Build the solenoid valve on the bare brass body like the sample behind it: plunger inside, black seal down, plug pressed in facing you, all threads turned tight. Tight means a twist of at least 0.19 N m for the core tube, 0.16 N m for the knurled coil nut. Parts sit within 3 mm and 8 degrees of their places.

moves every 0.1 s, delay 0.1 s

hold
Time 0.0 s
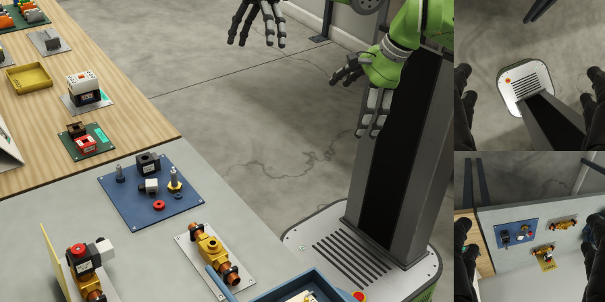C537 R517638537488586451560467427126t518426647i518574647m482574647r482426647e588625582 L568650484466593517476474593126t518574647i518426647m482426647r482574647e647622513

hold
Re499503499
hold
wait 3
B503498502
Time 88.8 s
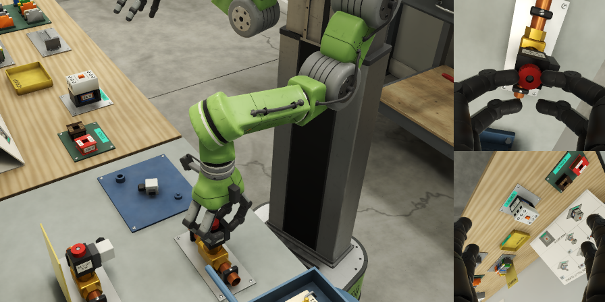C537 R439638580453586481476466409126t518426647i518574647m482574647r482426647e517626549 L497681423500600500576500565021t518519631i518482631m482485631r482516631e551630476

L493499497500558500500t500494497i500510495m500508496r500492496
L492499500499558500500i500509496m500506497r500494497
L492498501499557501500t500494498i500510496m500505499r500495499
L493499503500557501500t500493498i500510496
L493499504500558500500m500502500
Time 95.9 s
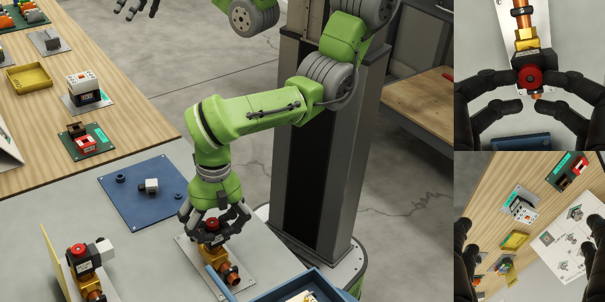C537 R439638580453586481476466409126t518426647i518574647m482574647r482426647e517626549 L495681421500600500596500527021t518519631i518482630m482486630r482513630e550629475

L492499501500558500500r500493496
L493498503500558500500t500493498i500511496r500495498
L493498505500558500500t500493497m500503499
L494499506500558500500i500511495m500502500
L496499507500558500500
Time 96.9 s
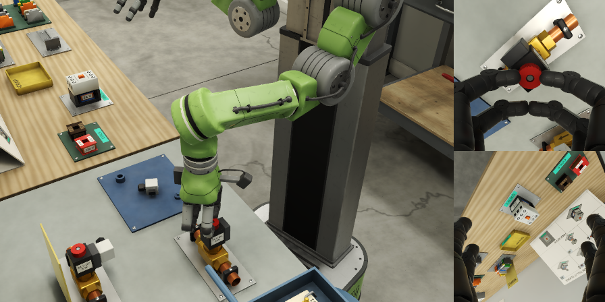C537 R439638581453586481476466409126t518426647i518574647m482574647r482426647e517626549 L490681427500600500485500401018t518517631i518483631m482492627r482506627e548627476

L506500507500558500500e506503505
L507499506500558500500e506500505
L508499504500558500500e506501505
L509500502500558500500
L509499501500558500500
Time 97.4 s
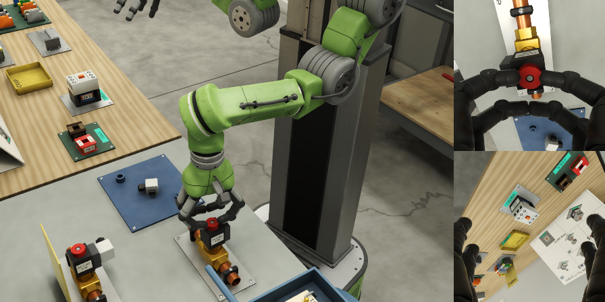C537 R439638581453586481476466409126t518426647i518574647m482574647r482426647e517626549 L493681430500600500407500464018t518517631i518483631m482492627r482506627e551628479

L509499499500558500500
L508499498500554500500
L505499498500535500500
L502500499500514500500
hold
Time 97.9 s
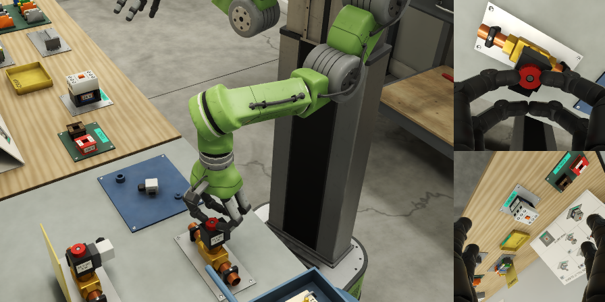C537 R440638580453586481476466409126t518426647i518574647m482574647r482426647e517626549 L497681429500600500416500554018t518517631i518483631m482492627r482506627e554628480

hold
L501499500500503500500t500492496i500515492m500504498r500496498
L501499500500506500500t500486492i500523485m500512492r500488492
L501499500500508500500t500480487i500530477m500519485r500481485
L501499500500509500500
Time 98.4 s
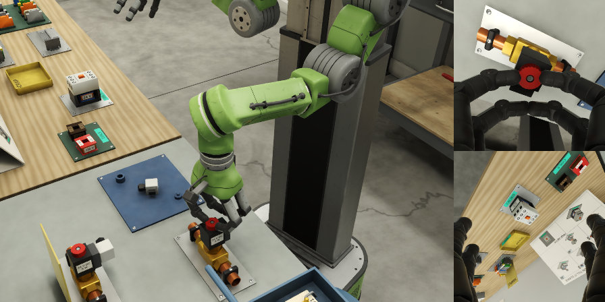C537 R439638580453586481476466409126t518426647i518574647m482574647r482426647e517626549 L497681429500600500419500559017t519517630i518483631m482494626r482505626e554628480

L501499499500510500500t500478486i500533476m500521485r500479485
L501499499500511500500
L501499499500511500500
L501500499500510500500
L501500499500508500500
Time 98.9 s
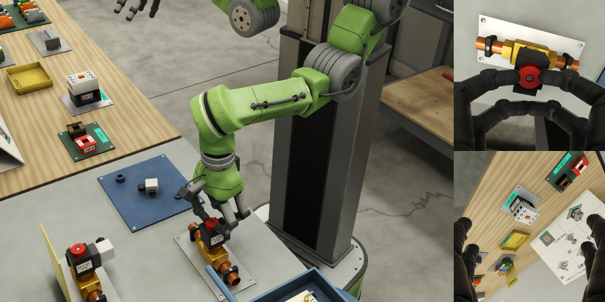C537 R440638581453586481476466409126t518426647i518574647m482574647r482426647e517626549 L497681429500600500430500571017t519516631i518483631m482494627r482505627e554627480

L501500499500505500500
L500500499500504500500
L500500500500504500500
L500500500500504501500
L500500499500504501500i500534474
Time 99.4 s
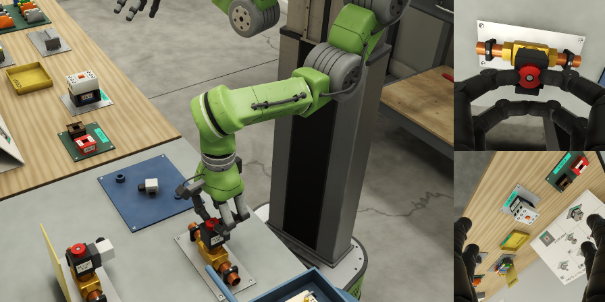C537 R440638581453586481476466409126t518426647i518574647m482574647r482426647e517626549 L498681429500600500438500578017t519516631i518483631m482494627r482504627e554627480

L501500499500506500500
L501500499500509500500
L501500499500510500500
L501500499500511500500
L500500499500511500500
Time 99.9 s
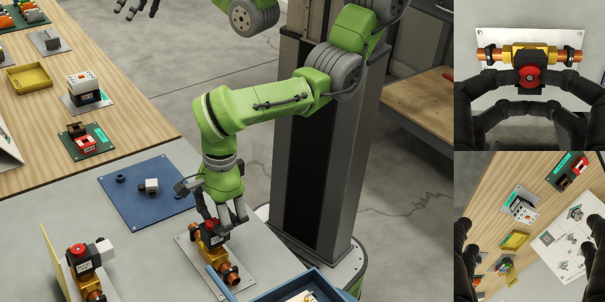C537 R439638581453586481476466409126t518426647i518574647m482574647r482426647e517626549 L498681428500600500449500586017t519516631i518483632m482494627r482504627e554627480

L500500499500511500500
L500500498500511500500
L500500499500510500500
L500500499500508500500
L500500499500506500500
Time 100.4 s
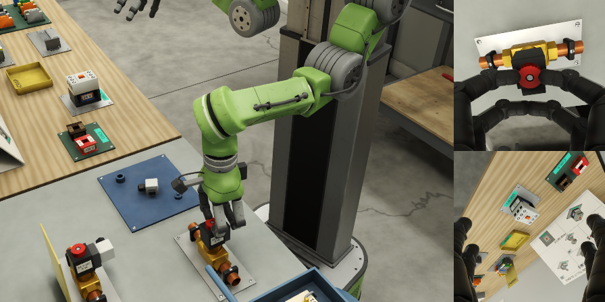C537 R440638581453586481476466409126t518426647i518574647m482574647r482426647e517626549 L498681427500600499465501594017t520516631i518483632m482494627r482504627e554627480

L500500499500505500500
L500500499500504500500
L500500500500504500500
L500500499500505500500i501533474
L500500499500507500500i501533474
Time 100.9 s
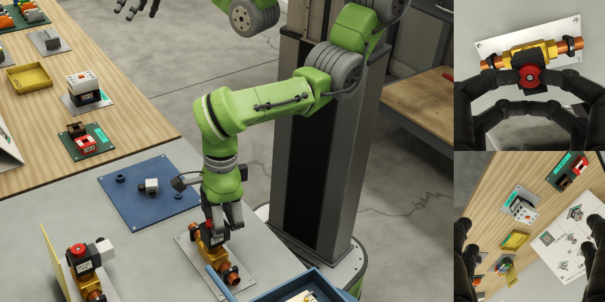C537 R440638581453586481476466409126t518426647i518574647m482574647r482426647e517626549 L499681427500600499471501596017t520516631i518483632m482494627r482504627e554626480

L500500499500509500500i501534474
Li501534474
Li501534474
Li502534473
Li502534473
Lt499483489i501527481m500517488r500484488
L499500500500502500500t499494497i501511495m500506497r500494497
Lt500501500i500500501m500500501r500500501
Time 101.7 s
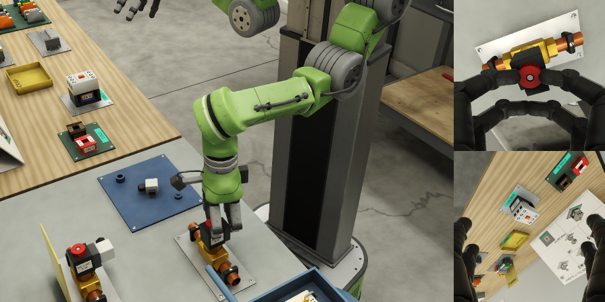C537 R440638581453586481476466409126t518426647i518574647m482574647r482426647e517626549 L499681427500600499479501598017t520516631i518483632m482494627r482504627e554626480

Lt500501500i500499500m500499500r500501500
L500500501501501500500t500502500i500498500m500498500r500502500
L501500501501502500500t500502499i500498499m500498499r500502499
Lt500505499i500495499m500493500r500507500
Lt500510500i500490498m500485501r500516502
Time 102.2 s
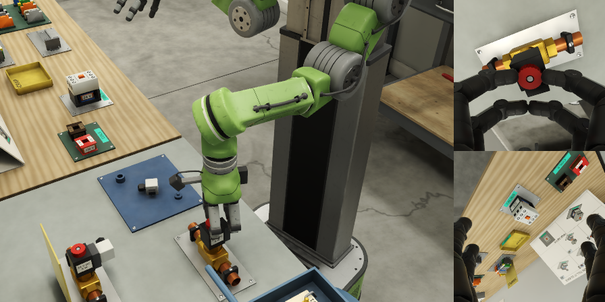C537 R439638580453586481476466409126t518426647i518574647m482574647r482426647e517626549 L498681427500600500481500598022t519519632i518481632m482492628r482506628e554626479

L500497502t499513500i500486499m500480502r500522502
L498485505500499500500t499512505i500487504m500480506r500522506
L493476511500495500500t499506503i500492503
L484482524500485500500
L474496537500474500500
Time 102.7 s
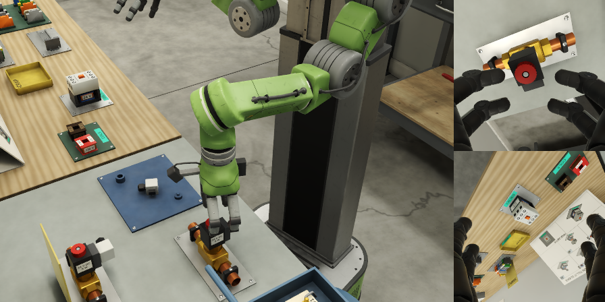C537 R439638580453586481476466409126t518426647i518574647m482574647r482426647e517626549 L497676428500600500479500598053t519535635i518466634m482468633r482531633e553625480

L470509543500467500500
L469514543500464500500m500499500
L470517543500463500500
L469517542500463501500
L469517541501462501500
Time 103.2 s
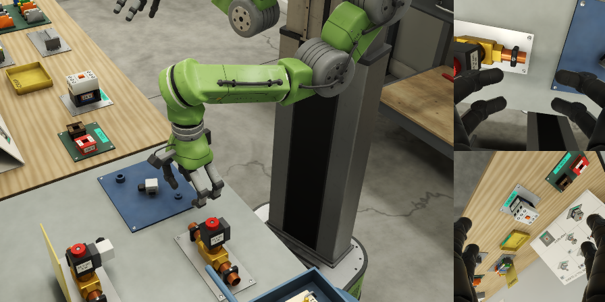C537 R439638581453586481476466409126t518426647i518574647m482574647r482426647e517626549 L482679449501600500430501571053t518534634i518465634m482466634r482534634e549627485

L468517540501462501500
L468517540500462501500
L469516538500464501500
L472514534501469501500
L475513529501476501500
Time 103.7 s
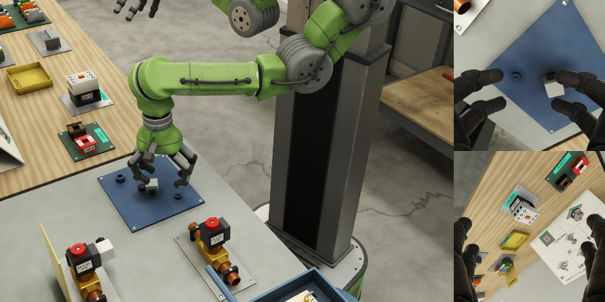C537 R439638580453586481476466409126t518426647i518574647m482574647r482426647e517626549 L466688468501600500402501518053t518534634i518465634m482466634r482534634e539627489

L481510523500485501500
L487507518500493501500
L493504510
hold
L501499500
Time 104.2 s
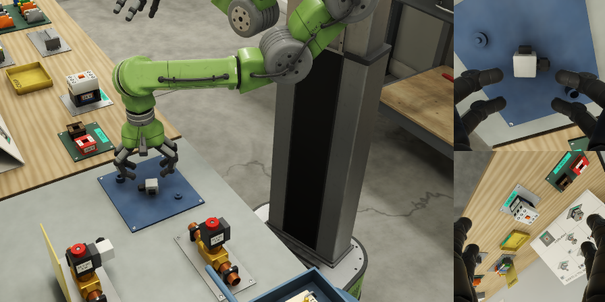C537 R439638581453586481476466409126t518426647i518574647m482574647r482426647e517626549 L455694481501600500401501487053t518534634i518465634m482466634r482534634e531624492

hold
hold
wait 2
L501500499
hold
hold
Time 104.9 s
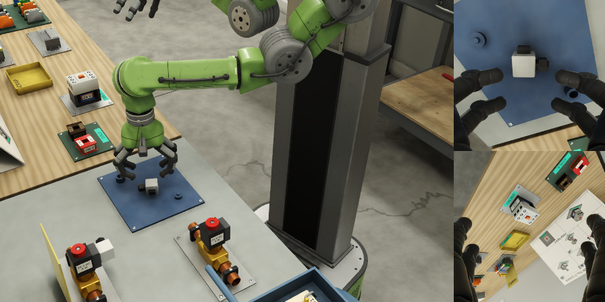C537 R439638581453586481476466409126t518426647i518574647m482574647r482426647e517626549 L455694481500600500401500487053t518534634i518465634m482466634r482534634e531624492

L502499500
hold
L501503500
L500510499499499500500
L500515499
L500515499500499500500
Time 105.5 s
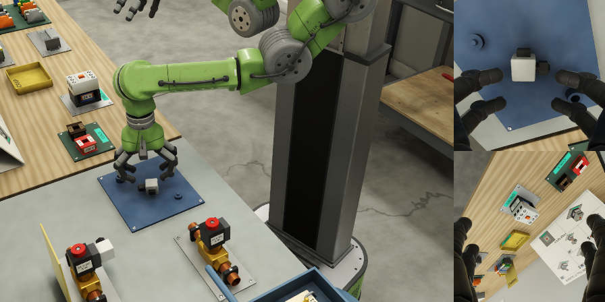C537 R439638581453586481476466409126t518426647i518574647m482574647r482426647e517626549 L455697481500600500401500487053t518534634i518465634m482466634r482534634e530624491

L501513500
L501511500
L502507500
L502503500
hold
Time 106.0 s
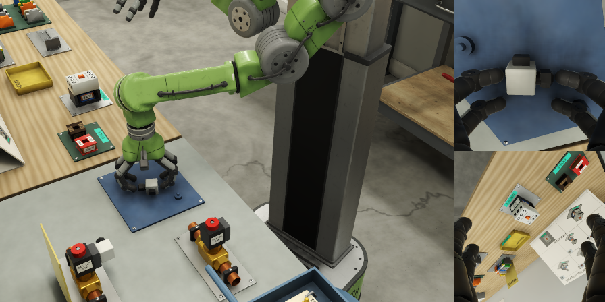C537 R439638581453586481476466409126t518426647i518574647m482574647r482426647e517626549 L454703480500600500401500486053t518534634i518465634m482466634r482534634e529623491

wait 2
L500499500t500495497i500506497m500506497r500495497
L500499500500500501500t500489497i500512497m500511497r500489497
Lt500489497i500512497m500511497r500489497
Lt500499500i500502500m500509499r500491499
Lt500506501i500497500m500511499r500489499
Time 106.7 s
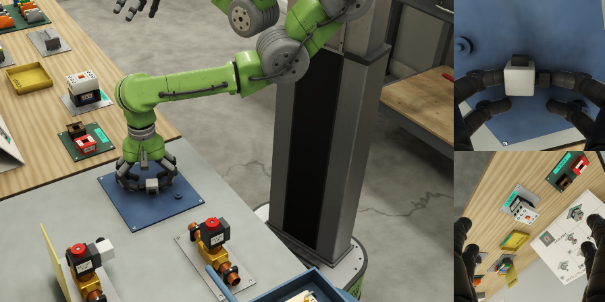C537 R439638581453586481476466409126t518426647i518574647m482574647r482426647e517626549 L454703480499600500401500486042t518528632i518470632m482474631r482526631e529623491

Lt500505500m500504499r500496499
Lt500491496i500515494m500514492r500486492
Lt500477487i500532480m500526481r500474481
Lt500472482i500539471m500532473r500468473
Lt501474484i500536474m500522484r500478484
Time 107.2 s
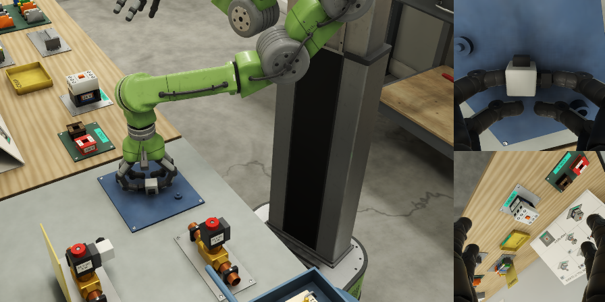C537 R439638581453586481476466409126t518426647i518574647m482574647r482426647e517626549 L454703480499600500401499486041t518529632i518472631m482487627r482513627e529623491

L502498500t501470483i500539473m500524485r500477485
L507491497t500471484
L514484492500502500500i500540471m500524482r500476483
L526484484500510500500t501473482i500541470m500524479r500476480
L537488477500519500500
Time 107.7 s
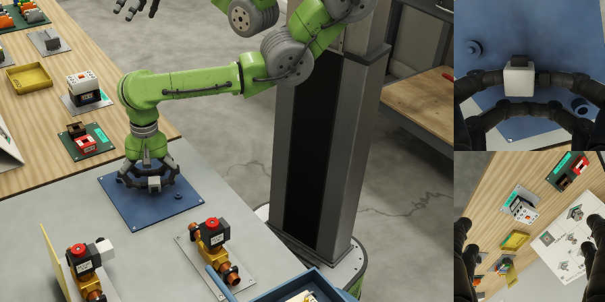C537 R439638581453586481476466409126t518426647i518574647m482574647r482426647e517626549 L457699479499600500401499487039t519526631i518472631m482494626r482506626e533625491

L544491473500525500500
L546491471500528500500
L546491471500529500500
L545491471500529500500
L544491471500530500500
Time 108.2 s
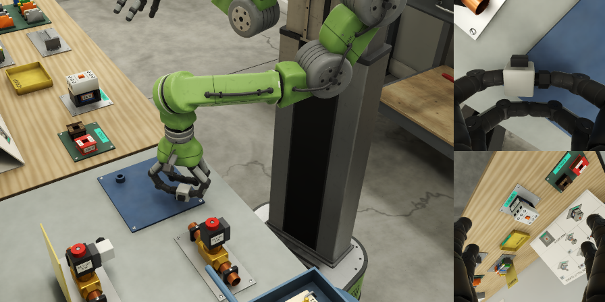C537 R439638580453586481476466409126t518426647i518574647m482574647r482426647e517626549 L478694465498600501405498530039t518526631i518471630m482494626r482506626e552631490

L544491470499530500500
L542492469499529500500
L539493469500527500500
L533495469500523500500
L527497471499518500500
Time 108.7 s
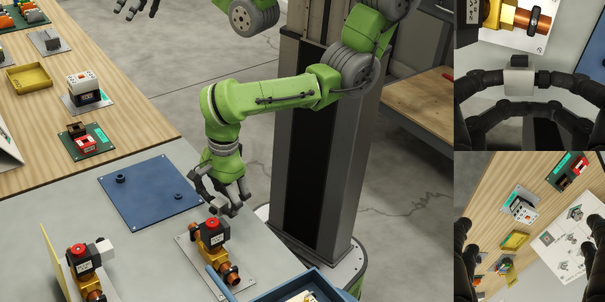C537 R439638581453586481476466409126t518426647i518574647m482574647r482426647e517626549 L498690451497600501429497570039t518526631i518471630m482494626r482506626e565632492

L519499475499510499500
L513499480499504499500
L507499488
hold
hold
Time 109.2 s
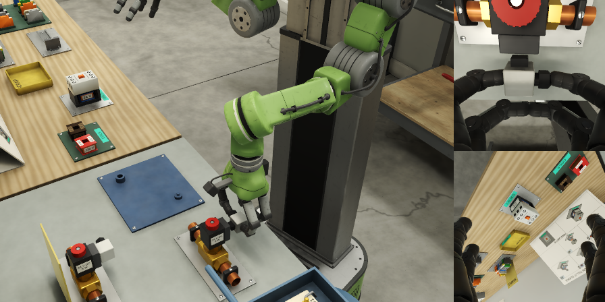C537 R439638580453586481476466409126t518426647i518574647m482574647r482426647e517626549 L509689438498600501446498584039t518526631i518471630m482494626r482506626e566631491

hold
hold
hold
L500500501
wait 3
L499499501499500501500
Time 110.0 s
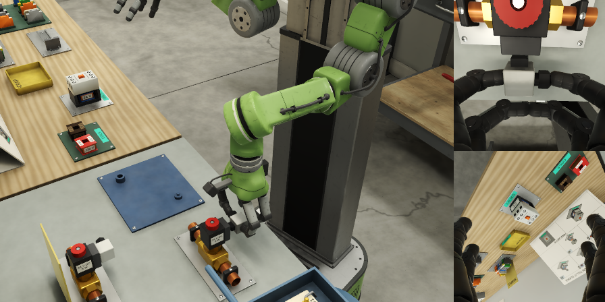C537 R439638580453586481476466409126t518426647i518574647m482574647r482426647e517626549 L509689438498600501446498584039t518526631i518471630m482494626r482506626e566631491

L497499501498500501500
L497499500498500500500
L497499499
L497499498
L497499498
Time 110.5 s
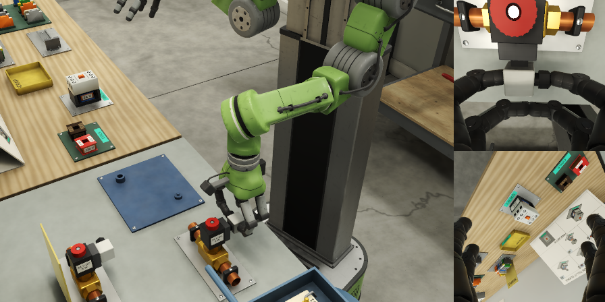C537 R440638581453586481476466409126t518426647i518574647m482574647r482426647e517626549 L508689438498600499446500584039t518526631i518471631m482494626r482506626e566631491

L497498498
L496498497
L496498497
hold
L497498498
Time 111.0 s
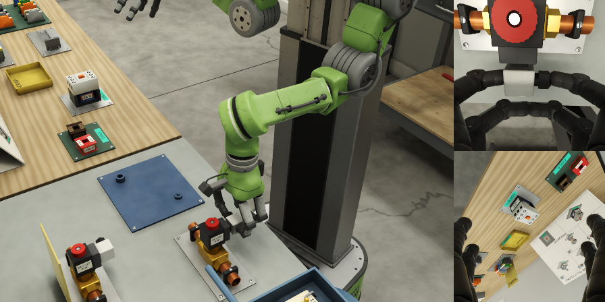C537 R440638581453586481476466409126t518426647i518574647m482574647r482426647e517626549 L507689437498600499445500584039t518526631i518471631m482494626r482506626e565631490

hold
L497498498
L495498497
L493497495
L492496494
L491496493499502500500
L489496493
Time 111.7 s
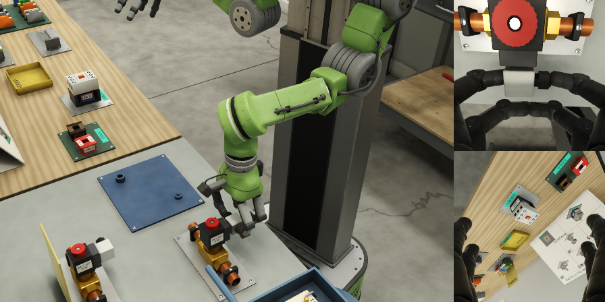C537 R440638581453586481476466409126t518426647i518574647m482574647r482426647e517626549 L507689437498600499445499583039t518526631i518471631m482494626r482506626e564631489

L488496492
hold
L490497493500501501500
hold
hold
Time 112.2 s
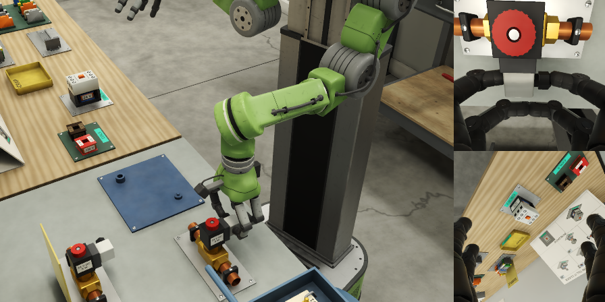C537 R440638581453586481476466409126t518426647i518574647m482574647r482426647e517626549 L506689436498600500446499584039t518526631i518471631m482494626r482506626e563631488

L495496496
L497497498
L499498500
L501498501
L502499502
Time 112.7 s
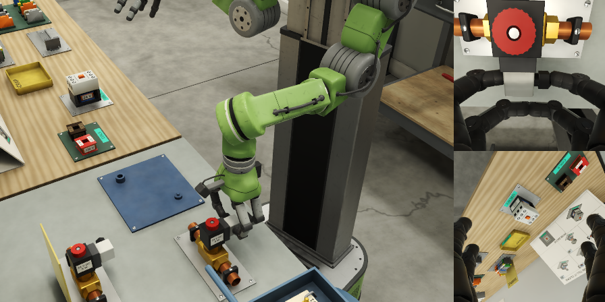C537 R440638581453586481476466409126t518426647i518574647m482574647r482426647e517626549 L506689436497600499446499584039t518526631i518471631m482494626r482506626e564631489

L502499502
hold
L502499502
hold
hold
L501499501
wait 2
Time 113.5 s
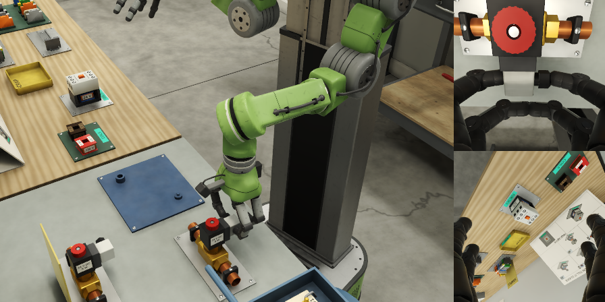C537 R439638580453586481476466409126t518426647i518574647m482574647r482426647e517626549 L506689436498600499446499584039t518526631i518471631m482494626r482506626e564631489

hold
L502499502t501482491i500529485m500516488r500484488
L503499502t500497499i500506499m500504499r500496499
L503499502500501500500t500501501i500500501m500500501r500500501
L502499502t499500502i500499500m500498500r500502500
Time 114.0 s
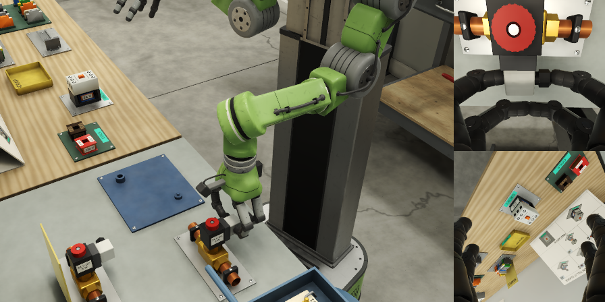C537 R439638580453586481476466409126t518426647i518574647m482574647r482426647e517626549 L506689437497600499446499584041t519528632i518471631m482494627r482506626e564631489

Lt499500503i500499499m500497499r500503499
L502498502t499501505i500499499m500497499r500503499
L503489502t499508511i500494505m500489502r500512502
L504477502499499501500t500516511i500489511m500479503r500521503
L504467501496499505500i500492509m500475510r500525511
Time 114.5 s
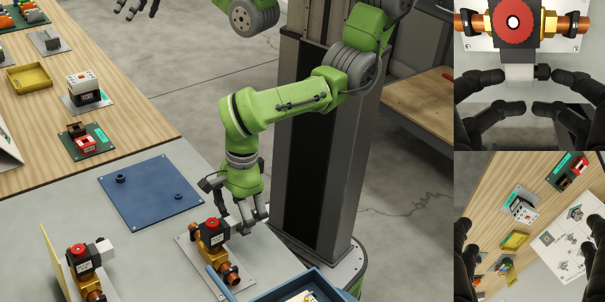C537 R439638580453586481476466409126t518426647i518574647m482574647r482426647e517626549 L507686437497600499447499585052t517533641i518465634m482487628r482513627e565631490

L504463499493500510500t501507503i500498503m500479510r500520511
L503464497491500514500t501500501i500503499r500512508
L502466495491500515500t501497498i500503498
L501471495492500513500t500497497m500498501r500502501
L500478495494500509500t500498495
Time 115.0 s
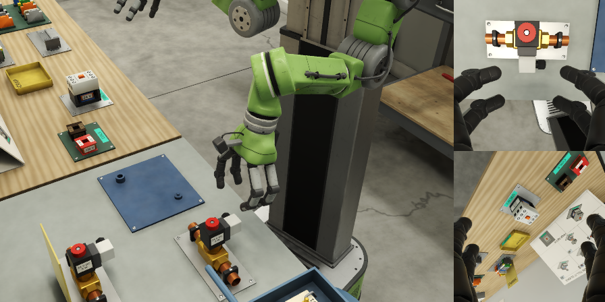C537 R440638581453586481476466409126t518426647i518574647m482574647r482426647e517626549 L508667435477596486446500584064t518542646i518462639m482463638r482537638e572630497

L500488498497500505500t500497494r500501500
L500495499
hold
hold
hold
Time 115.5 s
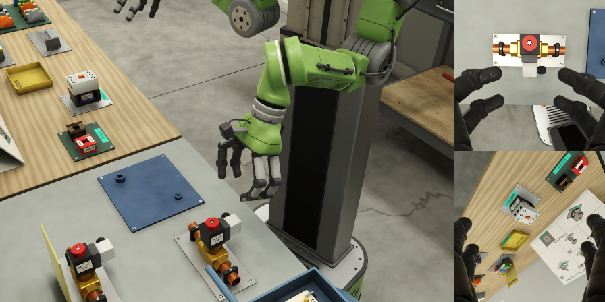C537 R440638580453586481476466409126t518426647i518574647m482574647r482426647e517626549 L507663434471594482447500585060t518538639i518462639m482462638r482538639e575630499

hold
hold
hold
hold
hold
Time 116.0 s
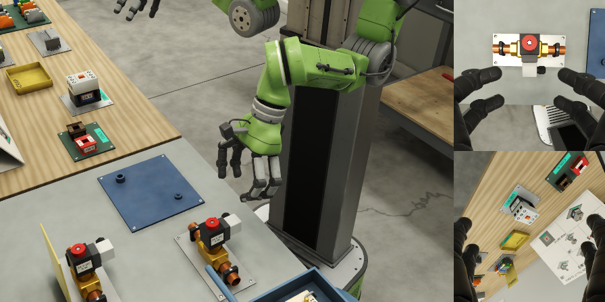C537 R440638581453586481476466409126t518426647i518574647m482574647r482426647e517626549 L507663434471594482447500584060t518538639i518462639m482462638r482538639e575630499

hold
hold
hold
hold
hold
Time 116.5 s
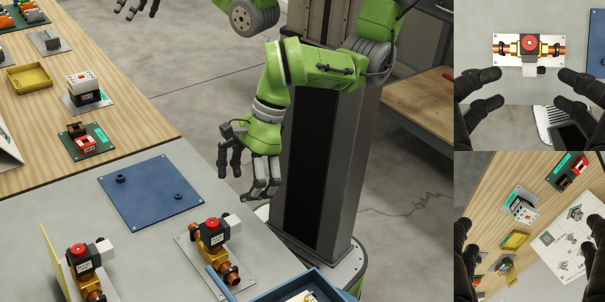C537 R440638581453586481476466409126t518426647i518574647m482574647r482426647e517626549 L507663434471594482447500584060t518538639i518462639m482462638r482538639e575630499

done
